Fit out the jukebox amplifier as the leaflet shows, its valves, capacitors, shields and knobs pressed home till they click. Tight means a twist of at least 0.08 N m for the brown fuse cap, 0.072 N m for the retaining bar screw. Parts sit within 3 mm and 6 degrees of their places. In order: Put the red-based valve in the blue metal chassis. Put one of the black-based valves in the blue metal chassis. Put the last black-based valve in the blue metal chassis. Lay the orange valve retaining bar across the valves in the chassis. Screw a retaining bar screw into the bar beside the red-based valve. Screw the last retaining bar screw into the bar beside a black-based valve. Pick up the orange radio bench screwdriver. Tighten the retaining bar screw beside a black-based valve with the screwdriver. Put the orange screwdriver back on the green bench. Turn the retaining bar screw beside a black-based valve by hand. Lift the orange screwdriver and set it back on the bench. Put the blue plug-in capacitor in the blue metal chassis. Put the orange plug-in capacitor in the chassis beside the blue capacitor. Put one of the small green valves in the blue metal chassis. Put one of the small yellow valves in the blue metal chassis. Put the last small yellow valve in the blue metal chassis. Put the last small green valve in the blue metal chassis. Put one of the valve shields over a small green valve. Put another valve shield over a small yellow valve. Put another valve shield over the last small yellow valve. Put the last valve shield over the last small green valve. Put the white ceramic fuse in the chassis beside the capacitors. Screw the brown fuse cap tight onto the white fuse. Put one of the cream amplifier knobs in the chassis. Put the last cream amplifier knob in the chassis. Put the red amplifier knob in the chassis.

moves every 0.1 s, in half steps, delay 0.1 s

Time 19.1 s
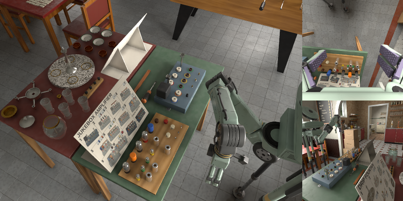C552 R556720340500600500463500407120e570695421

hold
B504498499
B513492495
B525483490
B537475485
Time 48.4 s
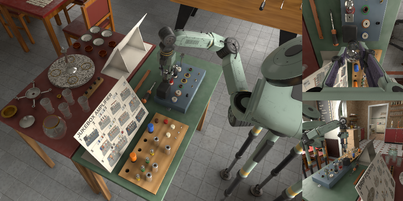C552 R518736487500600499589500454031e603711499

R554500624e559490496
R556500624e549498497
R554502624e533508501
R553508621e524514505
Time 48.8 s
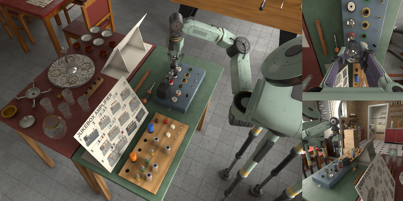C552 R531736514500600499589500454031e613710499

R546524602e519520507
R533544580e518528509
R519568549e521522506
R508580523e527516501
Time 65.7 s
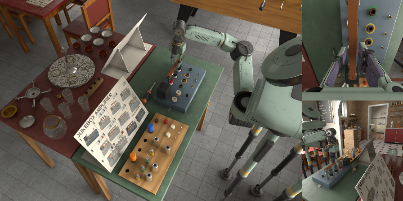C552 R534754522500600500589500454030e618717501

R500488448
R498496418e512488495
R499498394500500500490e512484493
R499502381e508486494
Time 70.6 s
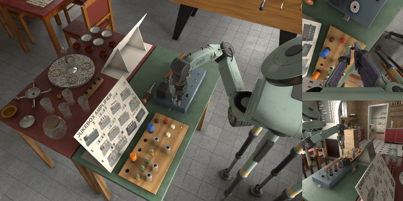C552 R528750451500600499598500518008e599718502

R484496637502420501500e559478496
R484500637504418501500e540490497
R484502637504418501500e525494499
R487506619502426501500e510508503
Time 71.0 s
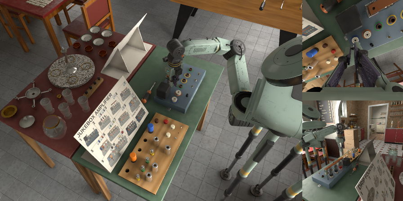C552 R525749480500600499571500570008e609715501

R490510595502436501500e503510505
R492514558504458501500e504500499
R496512530504478501500e507492498
R499508512502490501500e505492497
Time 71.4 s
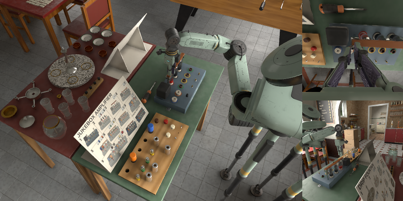C552 R523751497500600500538500592008e609716501

hold
hold
hold
R500502500
R502504501
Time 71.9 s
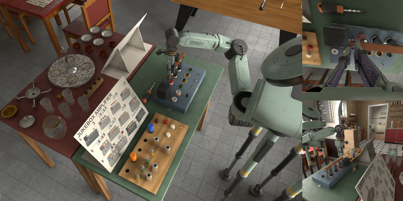C552 R523751498500600500536500593008e609716501

R504506499
R502508499
R500510500
R500512500
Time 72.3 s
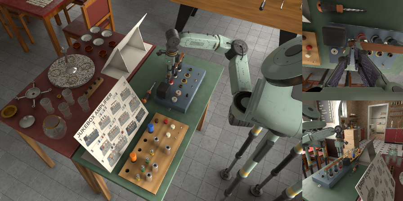C552 R523753498500600500536500593008e610717501

R500512500
R500512500
R500512500
R500510500
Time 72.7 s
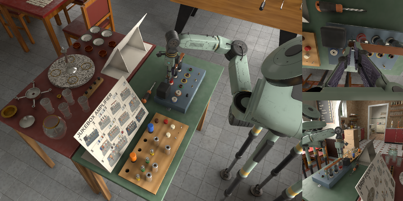C552 R523756498500600500536500593008e610718502

R500498500
hold
hold
hold
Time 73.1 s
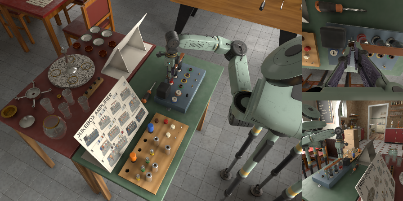C552 R523756498500600500536500593008e610718502

hold
hold
R499496496500548500500e504484495
R498496493500594500500e505468489
R496496493500612500500
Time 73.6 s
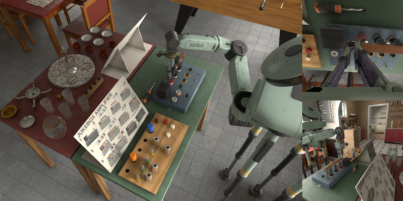C552 R523756498500600500557500582008e611715501

R493496494500614500500e502460484
R493496496500610500500
R492496498500612500500e495486495
R492496498500610500500e494494498
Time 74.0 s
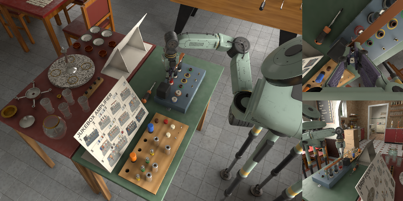C552 R522756497500600500599500511008e610709498

R492496500500612500500e491502502
R491496502500612500500e492498500
R493496504500612500500e493504502
R495496505502612501500
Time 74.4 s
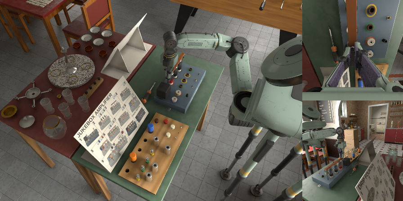C552 R520756498500600500574499432008e609710499

R495496505502610501500e496500499
R496496507500614500500
R498496508499612502500e499504502
R500496508501612502500e502500501
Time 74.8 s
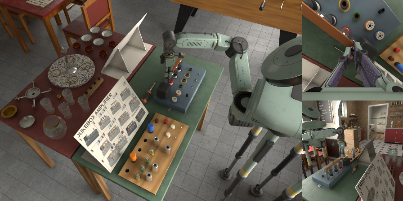C552 R520756499501600500498500400008e609709499

R500496506502610501500e502500501
R502496507500612500500
R505496505500612500500e507492496
R505496504502612501500e506502500
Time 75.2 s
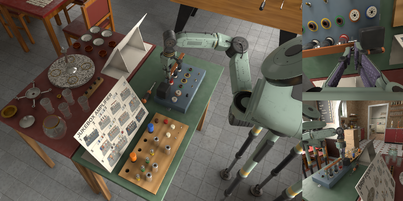C552 R520756500500600499424500435008e609709498

R505496504502612501500
R506496502500612500500e506502502
R506496500500614500500e508502502
R507496498500614500500e508504502
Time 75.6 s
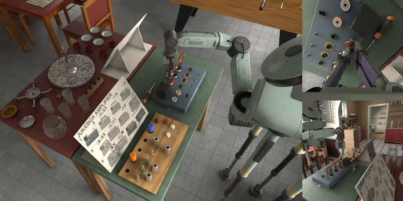C552 R522756501500600500401500514008e611709498

R507496498500610500500
R505496495500612500500e507494496
R505496495500606500500
R503496497500568500500
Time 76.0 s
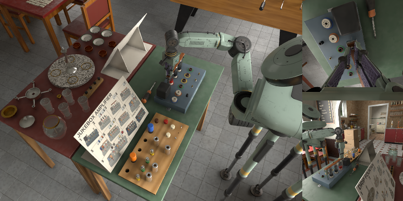C552 R523756500500600500444500583008e613708498

Re502498501
hold
R500496500500500500500
hold
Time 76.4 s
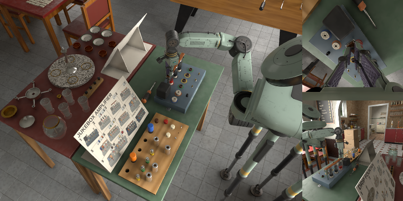C552 R523756500500600500461500592008e612708498

R500496500500492500510
R498496501500450500508
R495496503500406500500e490532514
R493500504500384500500
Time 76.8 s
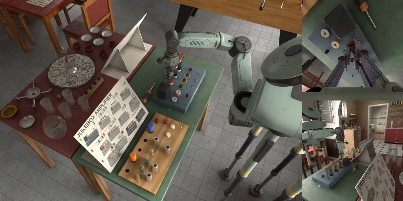C552 R523755500500600500440500580015e611711499

R493502502500380500500e487536515
R494502500500380500500
R494502500500380500500e493514504
R494502500500382500500e496498499
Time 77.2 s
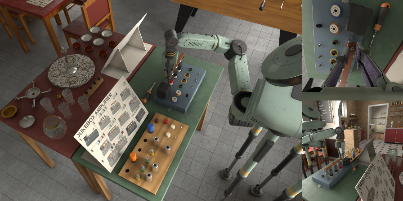C552 R521755500500600500400500502016e608718502

R494500498500380500500e493506502
R495500496500380500500e496498501
R495500496500384500500e496500501
R497500495500382500500e499494498
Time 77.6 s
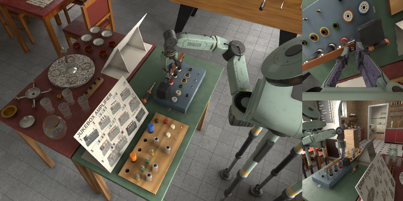C552 R520755500500600500436500423016e607718502

R498500493500380500500e500498500
R500500494502378501500e499508502
R502500494500382500500e502500501
R504500495500382500500e502502501
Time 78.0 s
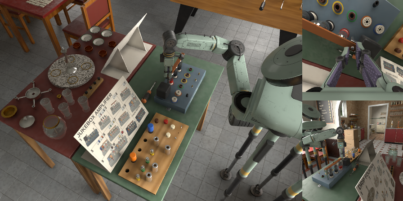C552 R520756499500600500520500402016e607718502

R504500495500380500500e504494499
R504502495500380500500e504500501
R505500495500380500500e506498500
R507500498500380500500e506500500
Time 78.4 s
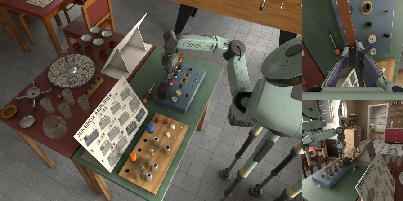C552 R521756497500600500589500455016e608718502

R506500500500382500500e506504502
R506500502500382500500e506500500
R505500504500380500500e506498500
R505500504500384500500e507494498
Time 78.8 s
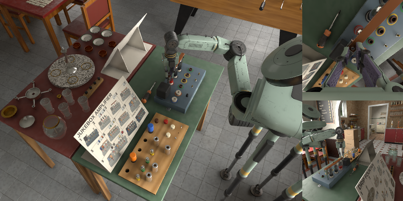C552 R522756498500600500591500542016e609718502

R503500503500398500491e504502501
R500500500500480500500
R497500497500570500500e502478492
R497500497500612500500e506462487
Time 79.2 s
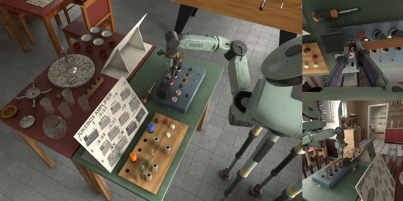C552 R522756498500600500569500573009e610716501

R495500496500618500500e504460485
R495500496500622500500
R494500498500618500497e495488495
R494500500500620500500
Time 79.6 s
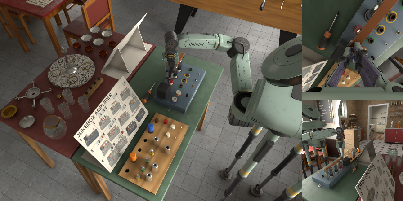C552 R521756498500600500600500493008e610710499

R494500500500620500500e493502502
R493500502500618500500
R495500503499616502500e495504503
R496500505499616502500
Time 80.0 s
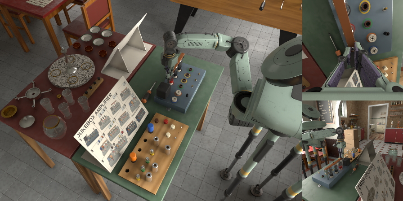C552 R520756498500600500556500417008e609709499

R496500505500620500500e498506501
R498500506500620500500
R498500506499618502500e502500501
R501500504499618502500
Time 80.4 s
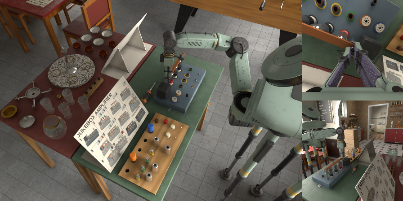C552 R520756499500600500470500405008e609709498

R503500505500618500500e504504501
R503500505500620500500
R503500503500620500500e506504502
R506500502500618500500
